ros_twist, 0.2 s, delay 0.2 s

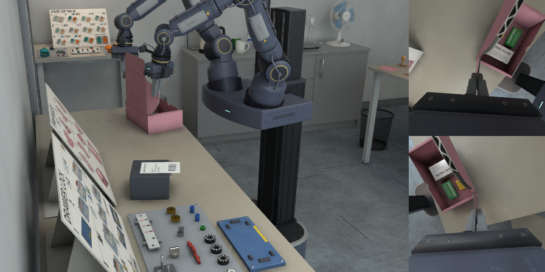R 490 -259 177, 9 19 -98, 93 -38 1, 2. L 494 42 176, 9 -20 -98, -93 -36 -1, 2. Base. Camera 1228 1613 659, -48 -80 -35, -86 51 1

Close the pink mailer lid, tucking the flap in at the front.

right_twist: {linear: {x: -0.041, y: 0.041, z: -0.001}, angular: {x: -0.02, y: -0.01, z: -1.21}}
right_gripper: {position: 0.000}
left_twist: {linear: {x: -0.041, y: -0.046, z: 0.000}, angular: {x: -0.01, y: 0.00, z: 1.21}}
left_gripper: {position: 0.000}
cmd_vel: {linear: {x: 0.000, y: 0.000}, angular: {z: 0.00}}
